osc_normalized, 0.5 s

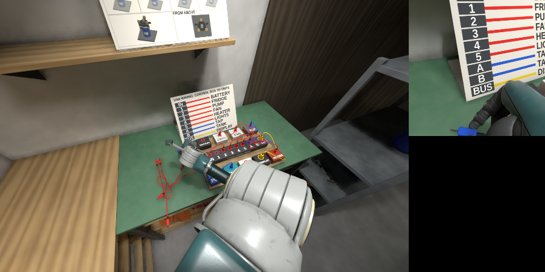R 460 -339 894, 50 14 -85, 30 -95 2, 1, tips 15 34 125, 16 55 126, 7 45 63, -10 43 56, -22 42 50. Base. Head -54 49. Camera 98 -66 1521, 39 -53 -76, -80 -59 0

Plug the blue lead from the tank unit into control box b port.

[-0.141, -0.076, 0.466, -0.061, 0.277, 0.505, 1.00, 0.010, 0.073, -0.043, 0.016, -0.073, -0.050, 0.000, 0.000, 0.000, 0.000, 0.000, 0.000, 0.000, 0.000, 0.000, 0.000, 0.000, 0.000, 0.000, 0.000]
